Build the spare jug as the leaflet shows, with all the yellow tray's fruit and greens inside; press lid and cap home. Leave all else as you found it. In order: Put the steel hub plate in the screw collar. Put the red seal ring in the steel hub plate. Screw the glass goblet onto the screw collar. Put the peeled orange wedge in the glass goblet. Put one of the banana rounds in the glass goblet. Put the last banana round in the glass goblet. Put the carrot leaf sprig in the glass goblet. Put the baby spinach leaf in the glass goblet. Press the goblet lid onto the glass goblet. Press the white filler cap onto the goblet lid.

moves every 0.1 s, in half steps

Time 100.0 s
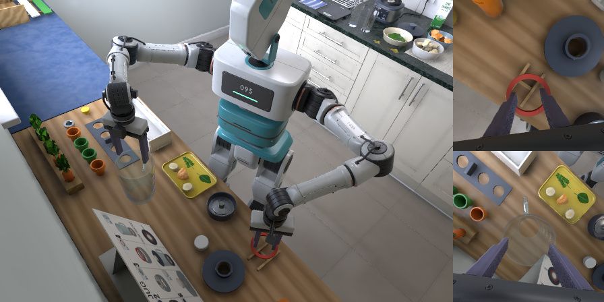C548 R437715433500600500595500468086e424660505 L550754377500600500401500512049e619667401

L444474566e465474495
L437488574
L436494576
L438498577
L438500577
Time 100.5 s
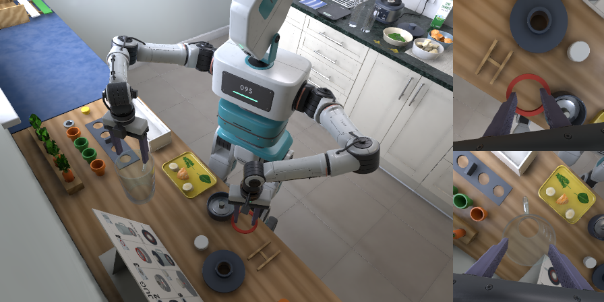C548 R437715433500600500595500468086e424660505 L533752398500600500401500512049e606662399

L436502578
L436506576e427490500
L440510571e426494504
L448514563e434502505
L464520544e454506504
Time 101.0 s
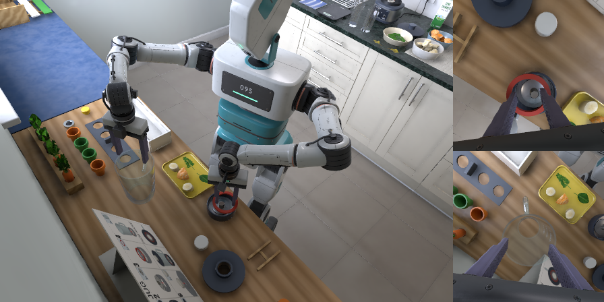C548 R437715433500600500595500468086e424660505 L517754417501600500401501512049e586661399

L479520526
L491514512
hold
hold
hold
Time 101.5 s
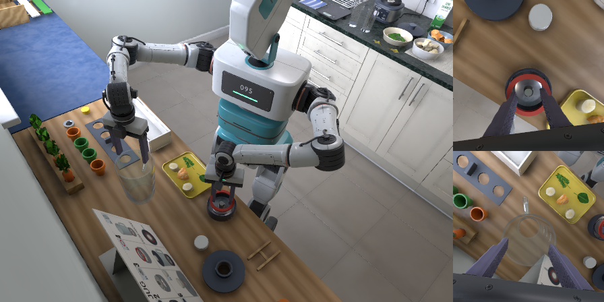C548 R437715433500600500595500468086e424660505 L516757420500600500401500512049e582662400

R500504500 L500502500
R500518500 L500514500
R500536500 L500526500
R501552498 L500532500
R501558498 L501530498
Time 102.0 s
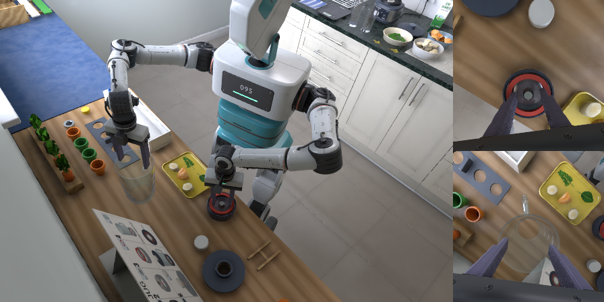C548 R437722432500600500595500468086e423663506 L516762420500600500401500512049e581664399

R500548500e496516500 L501524498
R499532502e497508501 L500518500
R502516501e499502504
Re499500502 L500502500
R500498500
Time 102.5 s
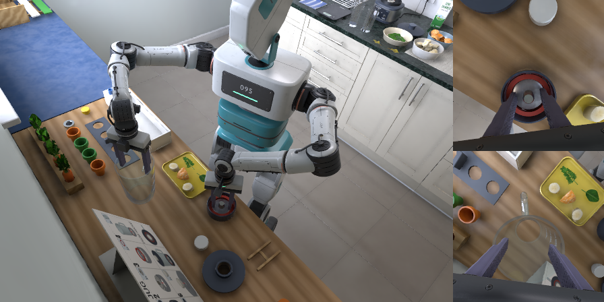C548 R438730432500600500595500468086e422666506 L516766419500600500401500512049e581667399

L500500500500500500490
hold
hold
hold
hold
hold
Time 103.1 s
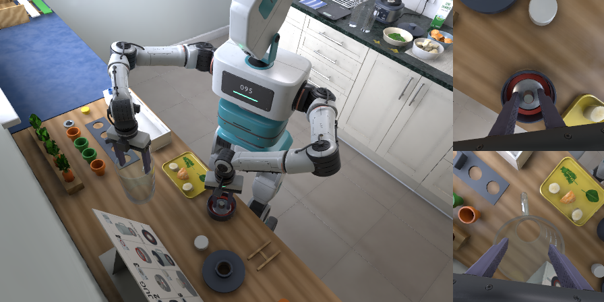C548 R438730433500600500595500468086e422666506 L516766420500600500401500512039e581667399

R500502500500500500530 L500482500
L500466500502498501500
R500500500 L503464499514492503500
L505470498526484506500
L507478494535478509500
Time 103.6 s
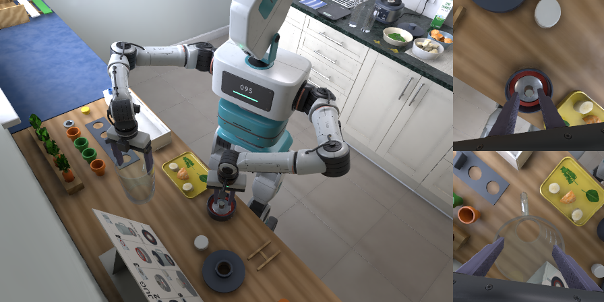C548 R438730433500600500595500468104e422666506 L516758419496599514400496503039e587666398

L507484492541474510540
L511484487543474510540
R500494500 L514482480543474510540
R500476500 L516480474543474510540
R503454499 L520478469543476510540
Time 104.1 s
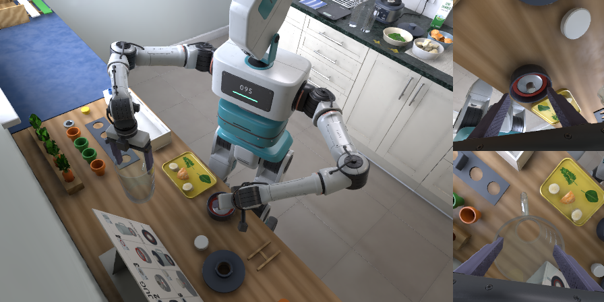C548 R437728432500600500595500468107e422665506 L520753414479584549404491475079e604677397

R515434495500508500500 L524476464543476510540
R532428495500516500500 L529476458543474510540
R566444489500516500500 L529476451541474510526
R596470485500514500500e526472465 L529476451539476509500
R607484483500512500500e531476458 L523482464534480507500
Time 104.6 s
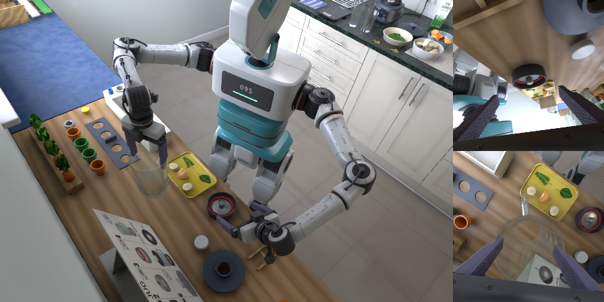C548 R454715430500600500590500456107e427658500 L528746401458557570413497450128e613687398

R607488483500510500500e537478454 L513488477526486506500
R607492483500508500500e541482449 L504494491514492503500
R607494483500508500500e545482449 L501498498
R610494482500506500500
R607496483500506500500
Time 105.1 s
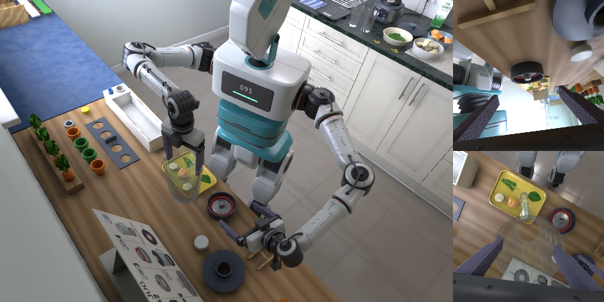C548 R484714425499600500586500449107e439653487 L529745399453549573416500446128e613690399

R607498483501508498500
R607498483501508498500e566486451
R603500484500510500500e571486455
R594502485500512500500e566492461
R571506489500512500500
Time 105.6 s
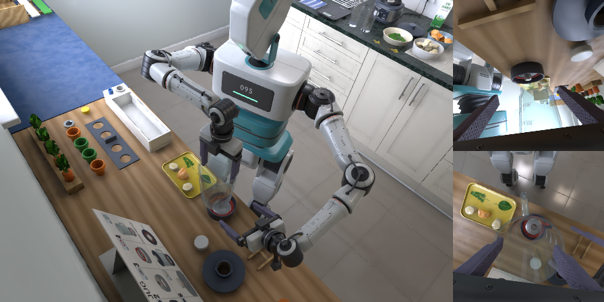C548 R512716420500600500580500440107e457651473 L529745399453550573416500446128e613690399

R543508493498512499500
R518504498
R504498500
hold
hold
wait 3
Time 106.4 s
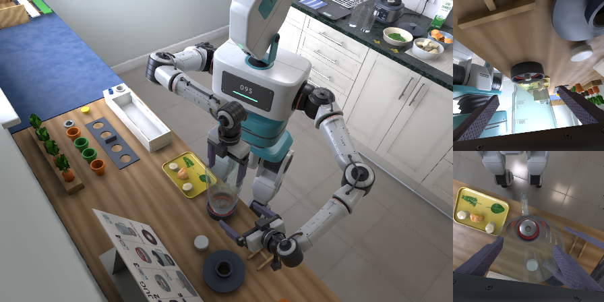C548 R516717419500600500578500437107e461652471 L529745399453550573416500446128e613690399

hold
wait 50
R499506502
R499514504
R499516504
R499514502
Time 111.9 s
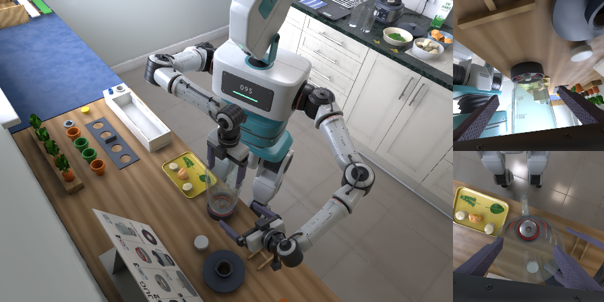C548 R516721420500600500578500437107e460653471 L529745399453550573416500446128e613690399

R500512500
R500510500
R502504501
R500500500
hold
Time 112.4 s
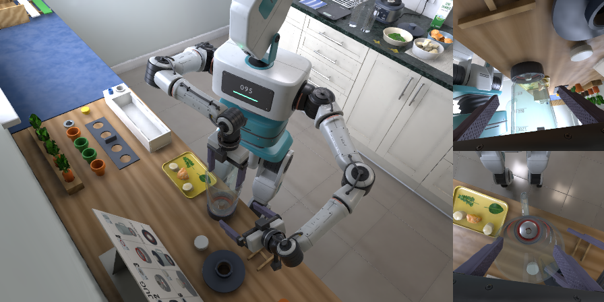C548 R516723419500600500578500437107e460655470 L529745399453550573416500446128e613690399

hold
hold
R499500502500522500500
R497500501500548500500e503488503
R497500501500572500500
R499500502500590500500e507480505
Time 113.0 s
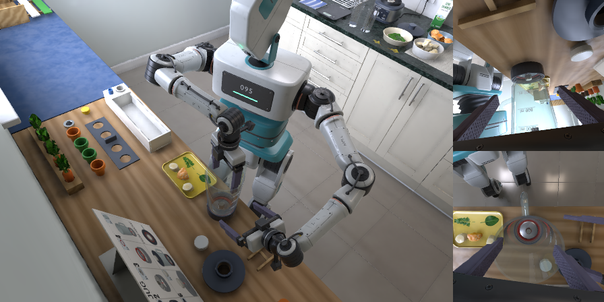C548 R516723420500600500545500410107e460653471 L529745399453550573416500446128e613690399

R499500502500598500500
R499500502500600500500e509478505
R500500500500600500500
R500500500500600500500e510478506
R499500502501600498500
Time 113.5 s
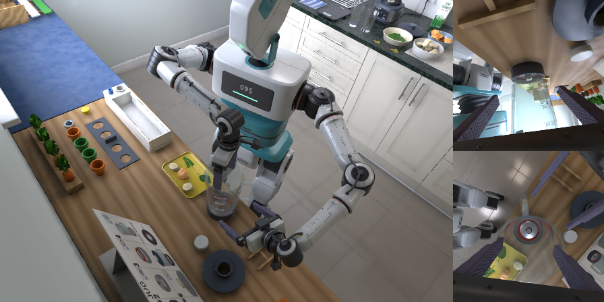C548 R515724419500600500460500408107e463647472 L529745399453550573416500446128e613690399

R501500503500600500500e512476509
R501500503500600500500
R501500503500600500500e516476508
R502500501500598500500
R502500501500598500500e518474509
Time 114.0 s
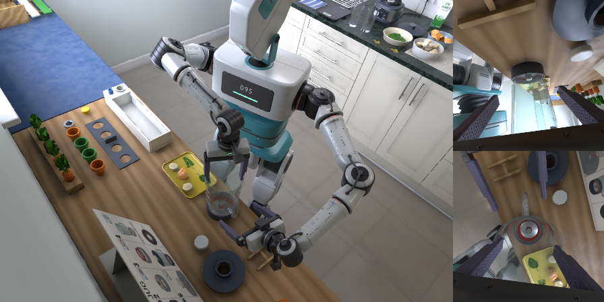C548 R515724419500600500400500491107e466641474 L529745399453550573416500446128e613690399

R502500501500600500500
R502500501500600500500e522474510
R502500501500598500500
R502500501500598500500
R502500501500600500500e511488504
